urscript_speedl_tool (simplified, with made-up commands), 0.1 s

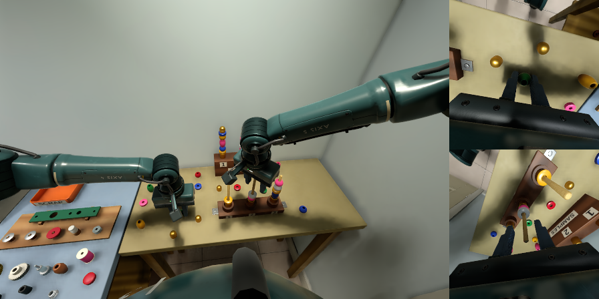R 93 414 320, 13 98 16, -77 0 64, 40. L -145 520 286, 0 100 0, -99 0 -11, 24. Base. Camera 1329, 0 65 76, 100 0 0

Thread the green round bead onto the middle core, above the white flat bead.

right: speedl(in_tool([-0.095, -0.068, -0.152, 0.15, -0.07, 0.73]), a=5)
right: rq_move(162)
left: speedl(in_tool([0.035, -0.058, -0.096, 0.00, 0.00, 0.00]), a=5)
left: rq_move(212)
set_base([0.000, 0.000, 0.00])
